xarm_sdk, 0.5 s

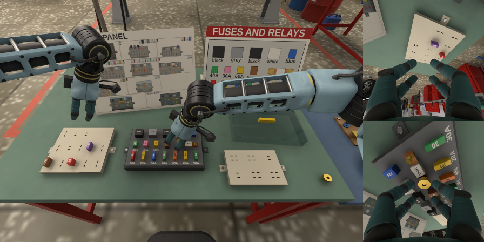R 428 15 73, 14 27 -95, -89 46 0, 31, tips 18 -24 131, 19 24 131, -19 23 131, -19 -23 131. L 468 313 160, -17 47 -87, -94 -35 0, 25, tips 19 20 131, 19 -21 131, -19 -21 131, -19 20 131. Base. Head 0 52. Camera 130 0 544, 62 0 -78, 0 -100 0
right.set_servo_cartesian([428.3, 14.9, 72.7, -179.8, 17.6, -117.5])
right.set_gripper_position(238)
right.move_thumb(18.4, -23.8, 131.3)
right.move_index(18.6, 23.6, 131.0)
right.move_middle(-18.6, 23.1, 131.0)
right.move_ring(-18.6, -23.3, 131.1)
left.set_servo_cartesian([467.6, 313.2, 160.0, 179.8, 29.9, -69.8])
left.set_gripper_position(187)
left.move_thumb(19.1, 20.1, 130.6)
left.move_index(18.6, -20.7, 130.9)
left.move_middle(-18.6, -20.7, 131.3)
left.move_ring(-18.6, 20.0, 130.7)
base.move(0.0, 0.0, 0.0)
head.move(0.0, 51.5)

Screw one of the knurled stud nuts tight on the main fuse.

right.set_servo_cartesian([410.7, 14.4, 72.5, -179.9, 18.1, -48.5])
right.set_gripper_position(231)
right.move_thumb(18.2, -23.4, 131.3)
right.move_index(18.6, 23.2, 131.2)
right.move_middle(-18.6, 23.0, 130.7)
right.move_ring(-18.6, -22.9, 130.9)
left.set_servo_cartesian([467.7, 313.3, 159.9, 179.7, 29.9, -69.9])
left.set_gripper_position(186)
left.move_index(18.6, -20.2, 130.9)
left.move_middle(-18.6, -20.8, 131.4)
left.move_ring(-18.6, 20.4, 130.8)
base.move(0.2, 0.0, 0.0)
